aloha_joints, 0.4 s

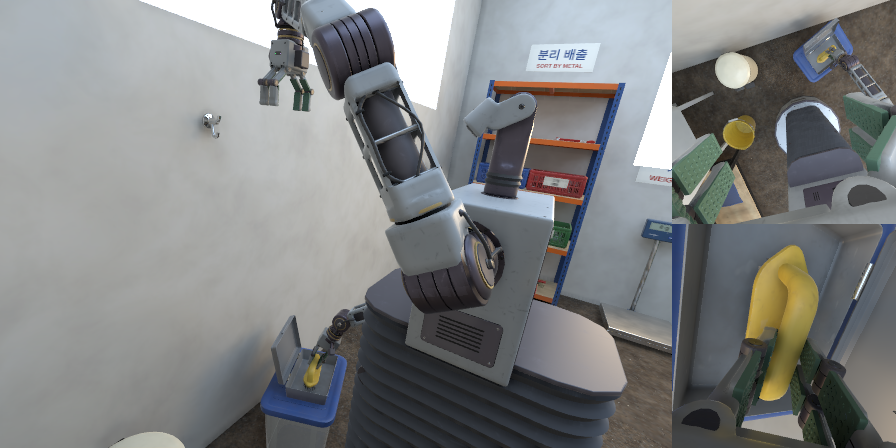R joints 24 25 -47 46 -131 31 76, 596 -300 331, 39 14 -91, 84 36 41, 25. L joints 150 6 -127 53 151 -109 37, 542 57 1305, 0 0 -100, 0 -100 0, 112. Torso joints 208. Camera -51 749 1269, 49 -83 -27, -84 -53 11
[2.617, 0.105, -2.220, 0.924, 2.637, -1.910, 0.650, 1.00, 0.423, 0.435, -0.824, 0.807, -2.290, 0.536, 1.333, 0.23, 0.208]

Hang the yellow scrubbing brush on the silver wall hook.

[2.618, 0.106, -2.220, 0.926, 2.637, -1.910, 0.650, 1.00, 0.348, 0.591, -0.795, 1.146, -2.395, 0.684, 1.527, 0.00, 0.208]
